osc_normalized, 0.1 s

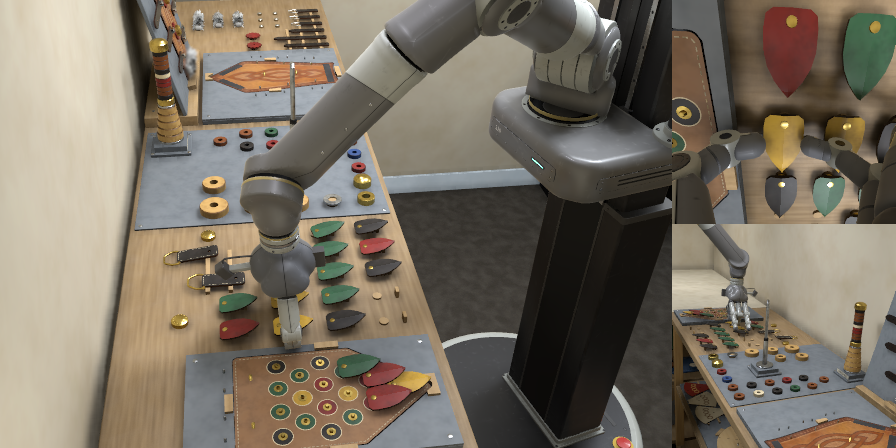R 606 101 17, -8 -3 -100, -23 -97 4, 34, tips 0 -30 158, 30 120 161, 0 27 160, -30 123 159. Base. Camera 864 953 861, -30 -75 -59, -93 36 2

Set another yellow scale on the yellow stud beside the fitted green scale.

[0.000, -0.001, 0.005, 0.000, 0.000, 0.000, 0.59, 0.000, 0.006, 0.001, 0.000, 0.000, 0.000, 0.000, 0.000, 0.000, 0.000, 0.000, 0.000, 0.000, 0.000, 0.000]
